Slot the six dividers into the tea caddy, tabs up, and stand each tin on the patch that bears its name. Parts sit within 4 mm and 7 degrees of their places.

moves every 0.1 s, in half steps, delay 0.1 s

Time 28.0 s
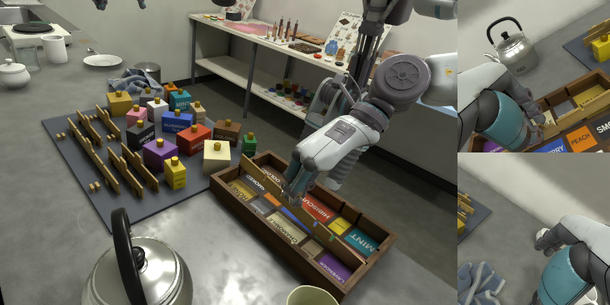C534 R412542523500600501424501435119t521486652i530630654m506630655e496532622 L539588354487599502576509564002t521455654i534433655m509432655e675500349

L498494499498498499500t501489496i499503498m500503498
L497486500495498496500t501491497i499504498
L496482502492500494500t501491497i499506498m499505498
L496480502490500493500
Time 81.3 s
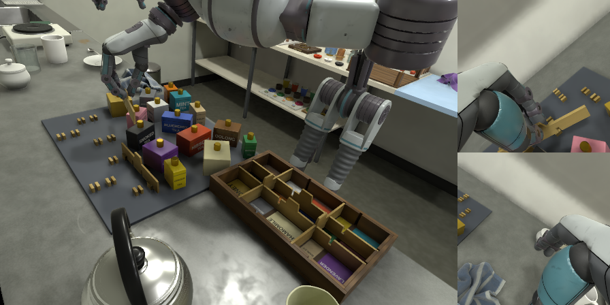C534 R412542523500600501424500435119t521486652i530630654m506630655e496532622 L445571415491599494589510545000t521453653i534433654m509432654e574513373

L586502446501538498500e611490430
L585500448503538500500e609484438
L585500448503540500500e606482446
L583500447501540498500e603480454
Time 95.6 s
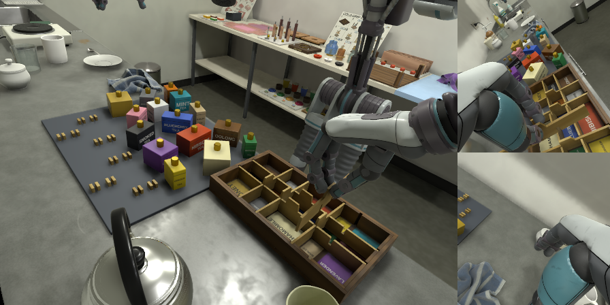C534 R412542523500600501424500435119t521486652i530630654m506630655e496531622 L550572341492599506569510429000t521453653i534433654m509432654e674505349

L527538487
L511538495500502497500
L504536498
L500522500
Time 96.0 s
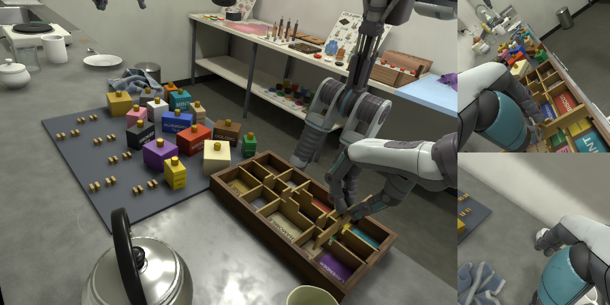C534 R412542523500600501424501435119t521486652i530630654m506630655e496531622 L557580338493599507564510424000t521453653i534433654m509432654e676507350

L500510500
hold
hold
L498502503
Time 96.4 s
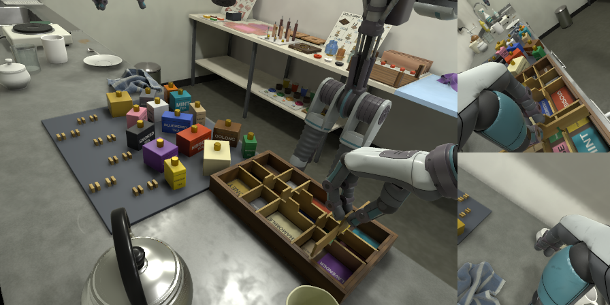C534 R412542523500600501424501435119t521486652i530630654m506630655e496531622 L557583338493600507564510424000t521453653i534433654m509432654e676508350

L496506505500498497500
L498508503
L499508502
L500508500
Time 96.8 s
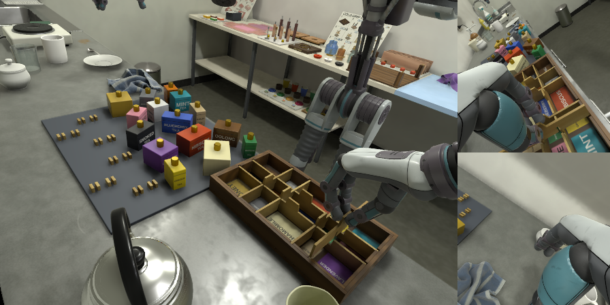C534 R412542523500600501424501435119t521486652i530630654m506630655e496531622 L557584339495600506565508424000t521453653i534433654m509432654e675508350

L500510500
hold
Lt500492497m500503499
hold
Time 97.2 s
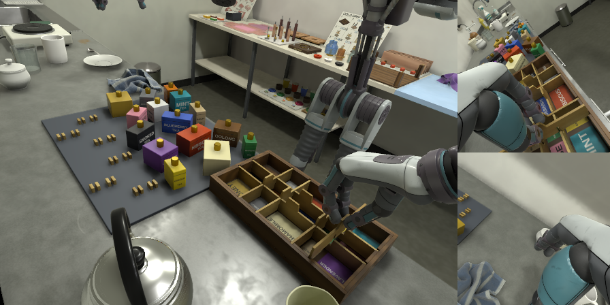C534 R412542523500600501424501435119t521486652i530630654m506630655e496531622 L557586339495600507565509424000t521453653i534433654m509432654e675509350

hold
hold
L501504498
L501510498
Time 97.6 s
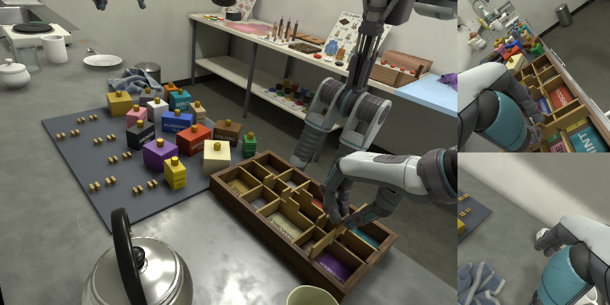C534 R412542523500600501424501435119t521486652i530630654m506630655e496531622 L557586339494600507565509424000t521453652i534433654m510432654e675509350

L500512500
L500512500
L500512500
L500512500
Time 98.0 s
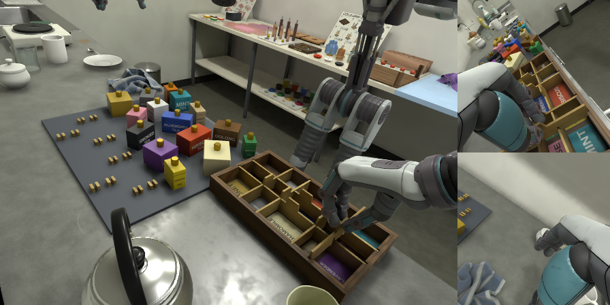C534 R412542523500600501424501435119t521486652i530630654m506630655e496531622 L557588338495600507565509424000t521453652i534433654m510432654e675510350

L500510500
L500510500
L500512500
L500512500
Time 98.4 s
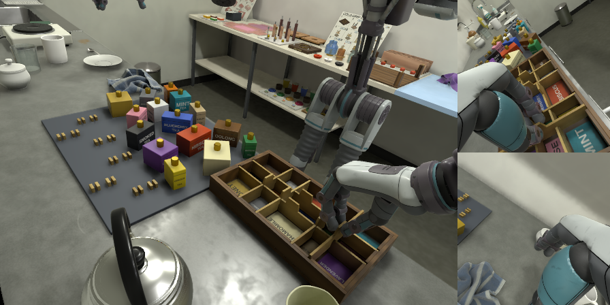C534 R412542523500600501424501435119t521486652i530630654m506630655e496531622 L557590339495600507565509424000t521453652i534433654m510432654e674511350

L500510500
L500510500e496498499
L500508500e496496499
hold
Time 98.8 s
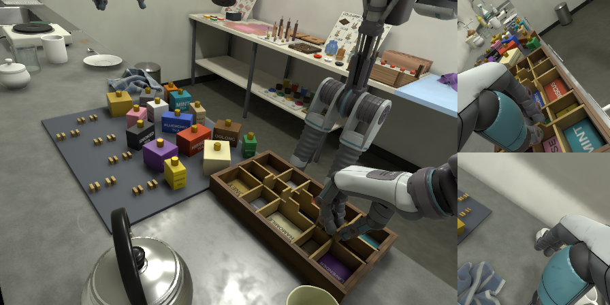C534 R412542523500600501424501435119t521486652i530630654m506630655e496531622 L557593338495600507565509424000t521453652i534433654m510432654e674511350

hold
hold
Lt500494498i500503499m499503499
Lt500498500i500501500m500501500
Lt500501500i500499500m500499500
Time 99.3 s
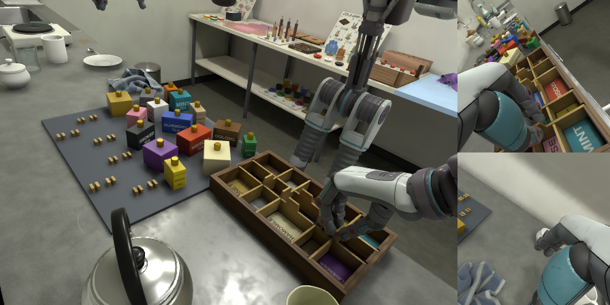C534 R412542523500600501424501435119t521486652i530630654m506630655e496531622 L557593338495600507565509424000t521453652i534433654m509432654e673511350

L500500500502498501500
Lt500501500i500499500m500499500
L500500500500500500500i500499500m500499500
L500496500t500503500i500497500m500496500
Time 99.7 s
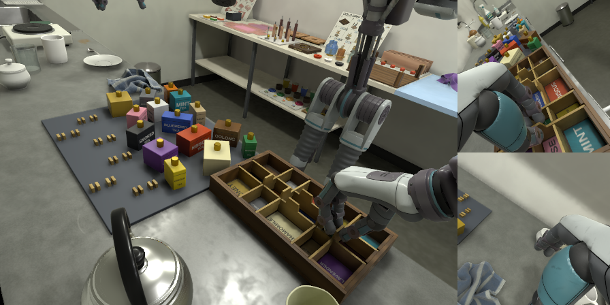C534 R412542523500600501424501435119t521486652i530630654m506630655e496531622 L557593339494600507565509425003t521455653i534431654m509431654e674511350

L500490500t500508500i500492500m500492500
L500476500i500492500m500492500
L496460502t500505500
L490444507500494500500
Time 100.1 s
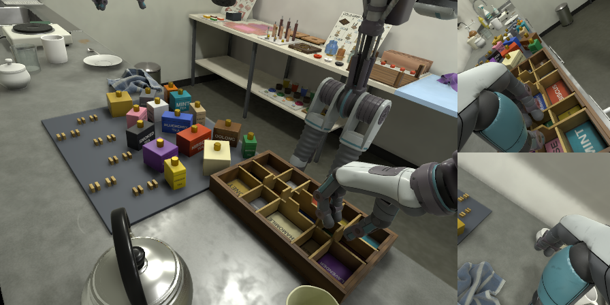C534 R412542523500600501424501435119t521486652i530630654m506630655e496531622 L557589339494600507565509425018t521462653i534424654m509423654e674510350

L481440519498488499500
L468450534498484499500
L452464549498482499500e492484494
L437482563500476497500e480488493
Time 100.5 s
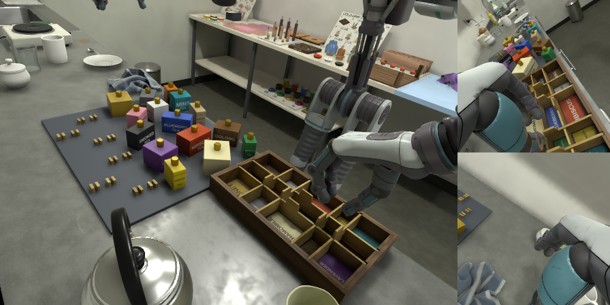C534 R412542523500600501424501435119t521486652i530630654m506630655e496531622 L552578343494600505572508431020t521462653i534423654m509422654e676507350

L427494573500472497500e470496493
L422496577498470499500e465496494
L422500579497468500500e459494492
L422500579497468500500e450494491
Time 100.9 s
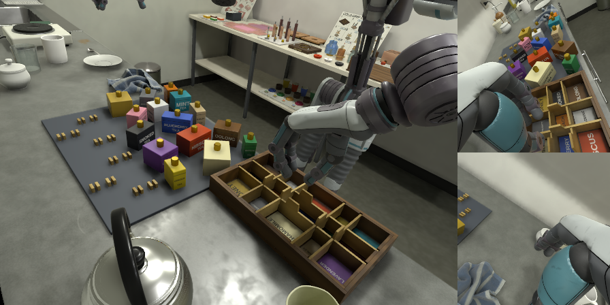C534 R412542523500600501424501435119t521486652i530630654m506630655e496531622 L536577358496600503584505447020t521462653i534423654m509422654e670505348

L422500579498468499500e441494492
L421498578498468499500e430494494
L419498577498468499500e424496496
L421504578498470499500e415504498
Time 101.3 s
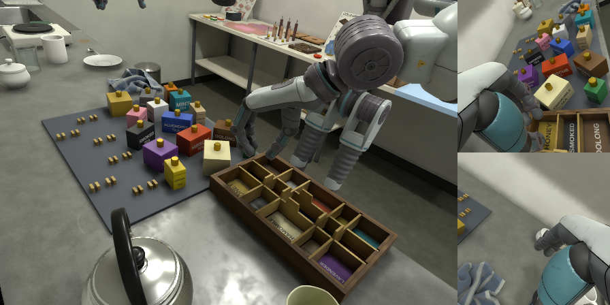C534 R412542523500600501424501435119t521486652i530630654m506630655e496531622 L520576374497600501595503468020t521462653i534423654m509422654e657504346

L422504577498472499500e412510502
L431512568498474499500e416516506
L442516556497480500500e429518510
L465524538500486500500
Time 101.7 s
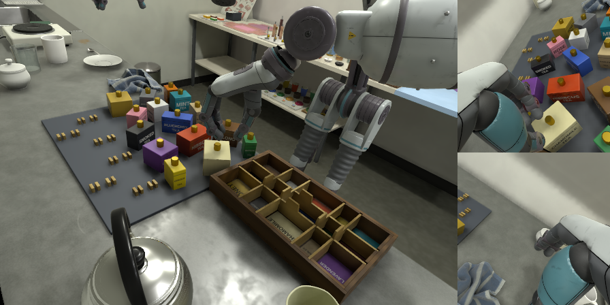C534 R412542523500600501424501436119t521486652i530630654m506630655e496531622 L504578389499600500599501487020t521462653i534423654m509422654e639505346

L483520517
L495516504
L500512500
hold
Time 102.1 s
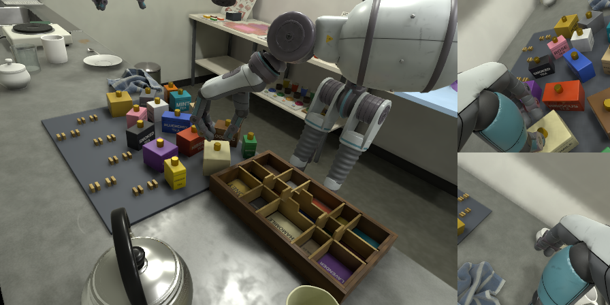C534 R412542523500600501424501435119t521486652i530630654m506630655e496531622 L500582393499600500600501491020t521462653i534423654m509422654e632508348

L500504500
hold
hold
L501504498
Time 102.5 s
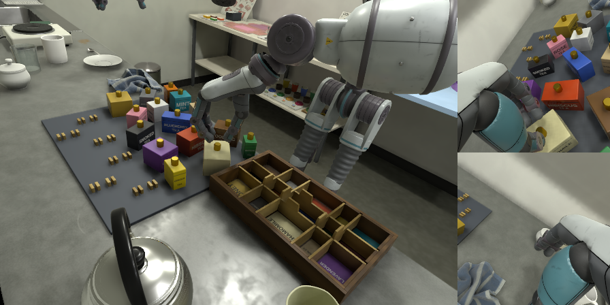C534 R412542523500600501424501435119t521486652i530630654m506630655e496531622 L500582393499600500600501491020t521462653i534423654m509422654e632509348

L502510497
L502518497498498499500
L498524499
L499522502
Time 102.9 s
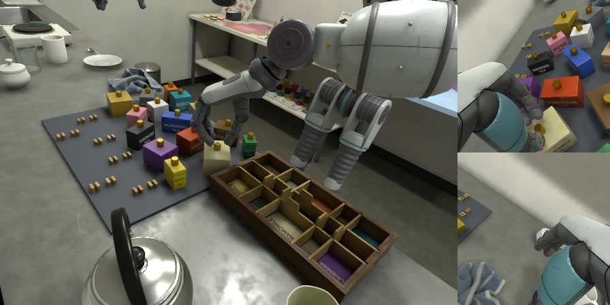C534 R412542523500600501424501435119t521486652i530630654m506630655e496531622 L501585392499600500600500492020t521462653i534423654m509422654e632510348

L500516500
L500508500
hold
hold
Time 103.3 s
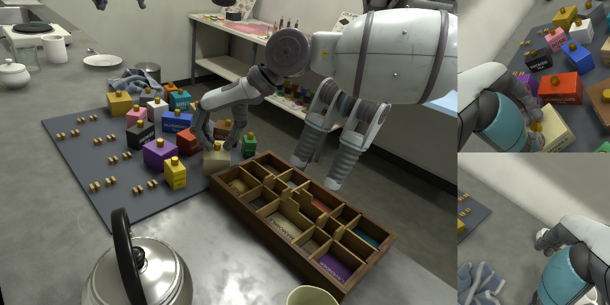C534 R412542523500600501424501435119t521486652i530630654m506630655e496531622 L501588392499600499600500492020t521462653i534423654m509422654e632512348

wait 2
L500502500
hold
L500504500
L500500500
hold
Lt501500501
hold
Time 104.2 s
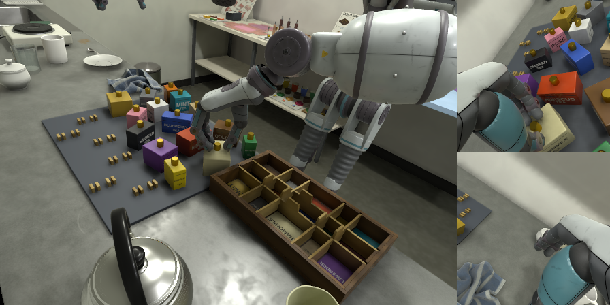C534 R412542523500600501424501435119t521486652i530630654m506630655e496531622 L501588392500600499600500492020t521462653i534423654m509422654e631512348

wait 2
Lt500497500i500502500m500502500
Lt500494500i500504500m500505500
Li500504500
Lt500493499i500505500m500505500
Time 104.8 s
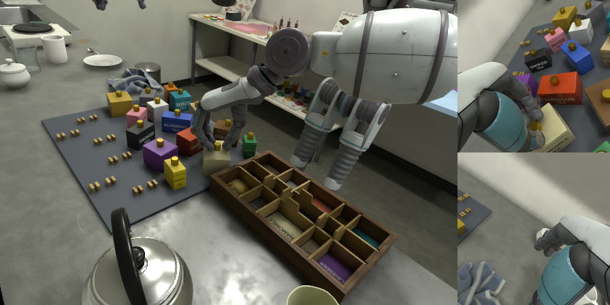C534 R412542523500600501424501435119t521486652i530630654m506630655e496531622 L501588392500600499600500492014t521459654i534425654m509425655e631512348

Lt500494499i500505500m500505500
Lt500499500i500505500m500501500
Lt500497499i499500500m499501499
Lt501493498i499501499m499502498
Lt501489497i499502498m499504498
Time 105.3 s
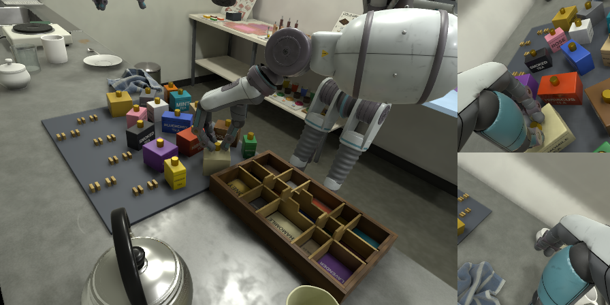C534 R412542523500600501424501435119t521486652i530630654m506630655e496531622 L501588392500600499600500492009t521457654i534428655m509428655e631512348

Lt501493498m500503499
L500498500
L500490500m500504499
L500472500
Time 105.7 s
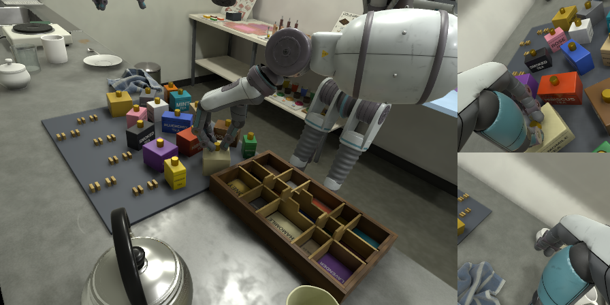C534 R412542523500600501424501435119t521486652i530630654m506630655e496531622 L501588392500600499600500492007t521455653i534428654m509428654e632512348

L500452500
L501436498t500493498i499504499
L504428495500498500500t500492497m500504498
L511438485500494500500t500491497e518468493
